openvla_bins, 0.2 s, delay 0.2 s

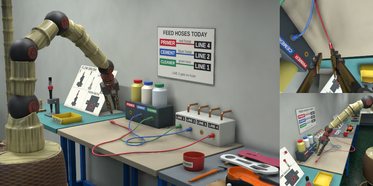R -145 82 2476, 11 77 63, -92 32 -24, 28. Base. Camera 617, -1 -98 -18

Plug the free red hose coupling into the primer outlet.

126 129 128 126 122 128 54 128 128 128
